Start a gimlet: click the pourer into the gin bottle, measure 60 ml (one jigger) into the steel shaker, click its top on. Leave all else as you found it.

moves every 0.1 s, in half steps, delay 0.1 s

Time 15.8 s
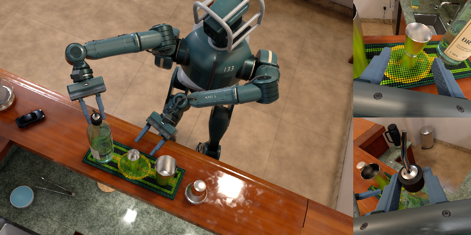C561 R460745381535547419408500461035e509728458 L498795381441547435426500567065e602745420

R499496501
R500496503499500501500
hold
hold
hold
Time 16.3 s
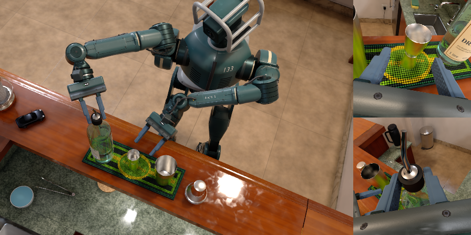C561 R460745381535546419408500461035e510728458 L497794381441547435426500567065e602745420

R500498500499500501540 L491508492500500500495
R500498500499500501540 L481518483
R499500501501500501540 L470528473
R497506500500500500540 L467532468
R500524497496500499540 L467530468
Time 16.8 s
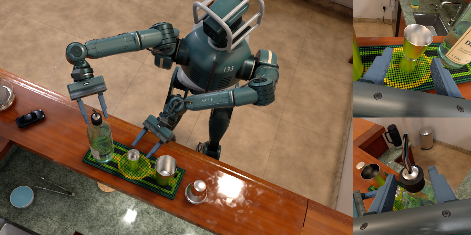C561 R460744381534547419408500461058e510728458 L493798377441547435426500567060e596750418

R502544494491502495540 L473522470
R502568491487500494538 L479518476
R502586489483500493500 L485514481500500500470
R501596490480500493500e491512484 L489508488
R504596490480500493500e481514483
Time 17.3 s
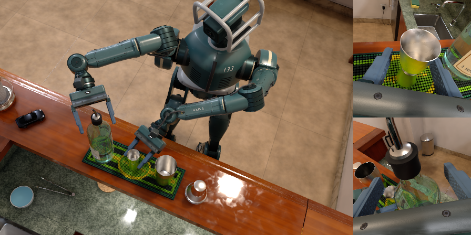C561 R461760379536535414408500461103e510730454 L487804371441547435426500567055e591756417

R502594491481500491500e473518479
R502590491483500493490
R501572493487500494500e480532469
R502550494490500496500e492532466
R503526497494500498500e499522477
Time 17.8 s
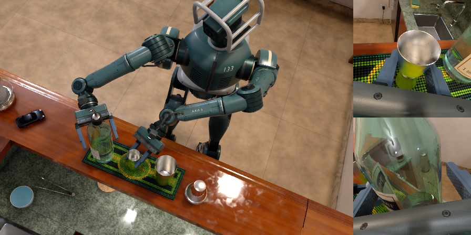C561 R462781377538519410408500461100e505737447 L487804371441547435426500567038e591756417

hold
hold
hold
R500500500500500500460
R500500500500500500460
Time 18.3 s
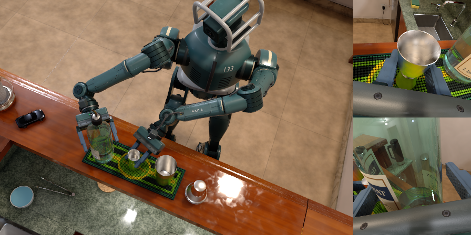C561 R462783377538517409408500461099e505738446 L487804371441547435426500567038e591756417

R500500500500500500460
hold
hold
hold
hold
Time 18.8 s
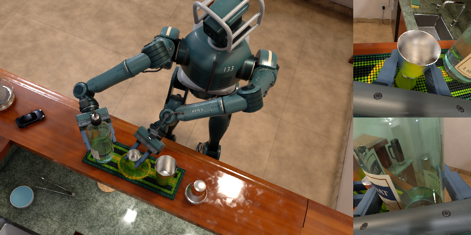C561 R462783377538517409408500461080e505738446 L487804371441547435426500567038e591756417

hold
R497484500 L500492500
R497466497499500501500 L500480500500502500500
R499450489495500512500 L500466500e506482508
R503448481490500520500 L502456504500504500500e506478511
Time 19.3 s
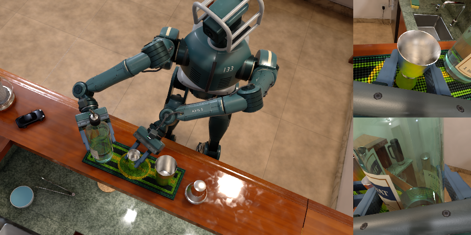C561 R461780376538518409408499461080e506737447 L486801370440547435427500568038e592754418

R503462473487500526500 L502448504500504500500
R500478470486500528500 L501444501500504500500
R501486469486500531500 L500440500497504500500
R502486467486500531500 L501436501497506500500
R501486469486500531500 L501436501500506500500
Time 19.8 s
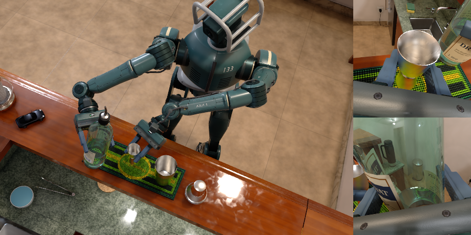C561 R461774369534517407411475463080e509738446 L486789371438547437429500570038e594750419

R501488469488500529500 L503436500500506500500
R500488467488500529500 L508438500500506500500
R501486469486500531500 L517440499499506501500e521482503
R501486469486500531500 L531448495499506501500
R503486470486500531500 L542458492497506500500
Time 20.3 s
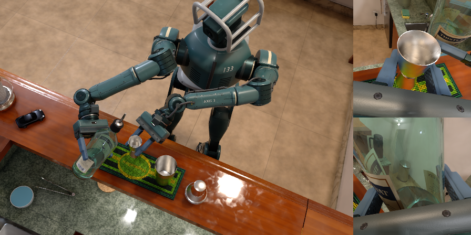C561 R461772360529514406423446468080e512743441 L489772370435547440433501574038e600746420

R501488469488500532500 L552474490499506499500
R501488469488500532500e501512490 L556486488500506500500
R501486469486500531500e500512492 L557496487500506500500
R501486472486500531500e501514490 L556500488
R500486470486500531500e502516489 L549502490500504500500
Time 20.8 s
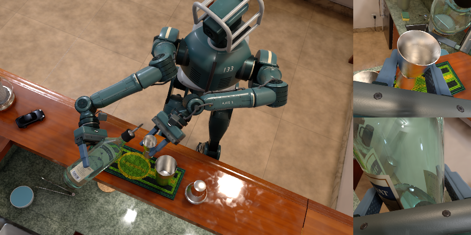C561 R461770351526511404441423475080e512747438 L502767367432546444437501578038e614744416

R501486469486500531500e501518487 L539500492
R501486469485500532500e499518489 L529500494500502500500
R503488470486500531500e499518489 L520500496
R501486474489502528500e499516489 L511498499
R502488480490500523500e498514493
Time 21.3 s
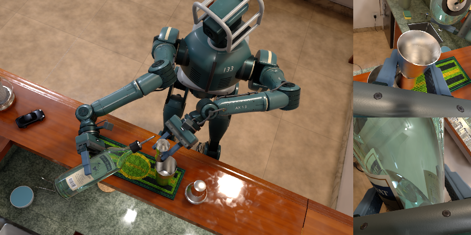C561 R461768342524507403464408485080e512752435 L510768365431546445438502579038e621745415

R502490489492500515500e498508496
Re499502499
L500498503500502500500
hold
hold
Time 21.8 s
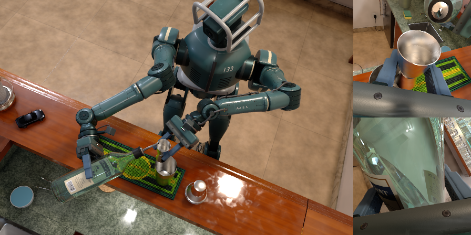C561 R461767340523505403471405488080e512753434 L510768365431547445439502579038e621745415

hold
R500494503497500503500
L503498503
L504498504
hold
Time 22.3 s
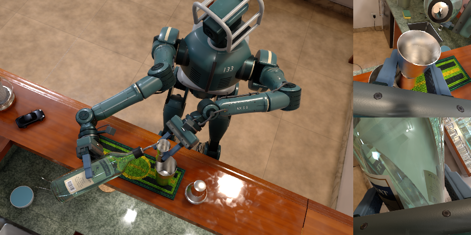C561 R461767340523505403471405488080e512753434 L510768365430547445439501579038e622745414

hold
hold
R503478503494500513500
R503460505489500525500
R500440503486500533500
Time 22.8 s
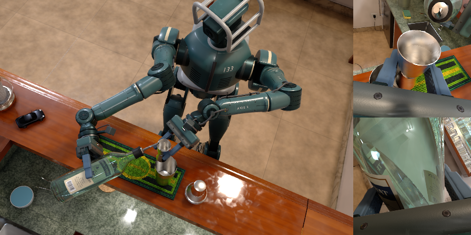C561 R461765340523504403476403490080e512753434 L510768365430547445439501579038e622745414

R494432500485500535500
R493428499484500536500
R496426499484500536500e491488508
R501422501484500536500e491484510
R506418505484500536500
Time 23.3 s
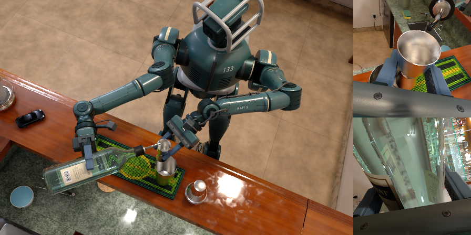C561 R460749339523499403507400503080e510751436 L510767365430547445439502579038e622745414

R512420508485500535500
R517422507484500534500
R522430509485500532500
R520438510487500526500
R516454509491500519500
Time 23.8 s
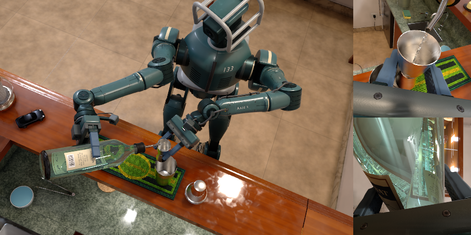C561 R463730341524493403537409516080e511748437 L510767365430547445439501579038e622745414

R509472508495500512500
R504486504
hold
hold
hold
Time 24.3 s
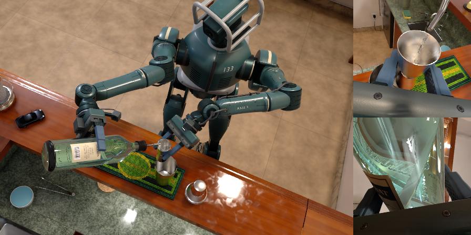C561 R464726342525492403544412518080e511747438 L510767365430547445439501579038e622745414

hold
hold
R503494505
hold
R504492504499500499500
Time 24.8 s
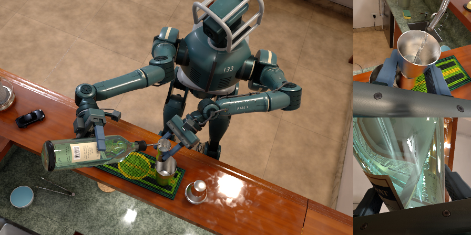C561 R464726342524492403544412518080e511747438 L510767365430547445439501579038e622745414

hold
hold
hold
hold
hold
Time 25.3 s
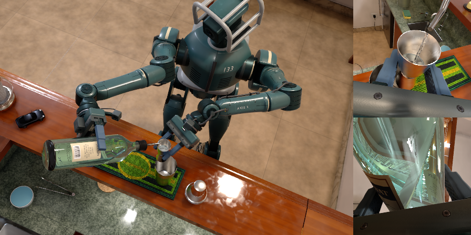C561 R465725342524492403543412519080e512747438 L510767365430547445439501579038e622745414

hold
hold
hold
hold
hold
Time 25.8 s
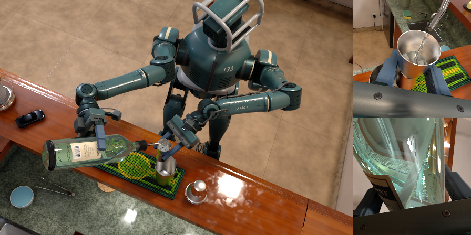C561 R465725342524492403543412519080e512747438 L510767365430547445439501579038e622745414

hold
hold
hold
hold
hold
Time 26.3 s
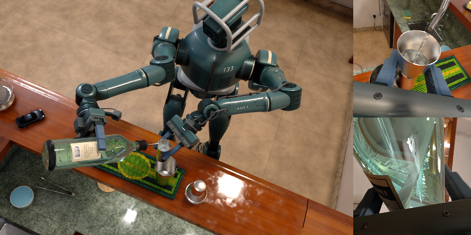C561 R465725342524492403543412519080e512747438 L510767365430547445439501579038e622745414

hold
hold
hold
hold
hold
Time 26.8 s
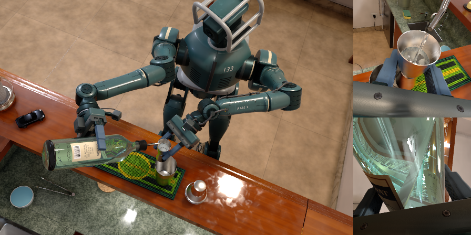C561 R465725342524492403543412519080e512747438 L510767365430547445439501579038e622745414

hold
hold
hold
hold
hold
